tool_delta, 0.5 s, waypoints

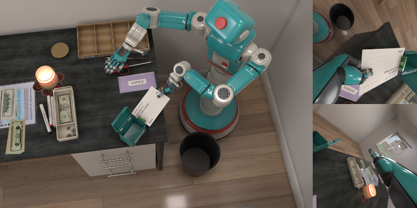R -152 1273 707, -22 94 -24, -64 -33 -70, 21, tips 37 68 49, 18 97 62, 3 101 68, -11 96 64, -27 82 55. L 11 1406 636, -86 21 -46, -27 -96 8, 0, tips 11 -28 81, 14 -33 83, 5 -31 82, -8 -27 80, -17 -30 72. Camera 2253, 0 92 39, 100 0 0

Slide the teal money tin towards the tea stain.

R500500500500500500501i500500500m500500499r500500500l500500501 L503516497t500470478i496524484m498504499r502504497l500499501
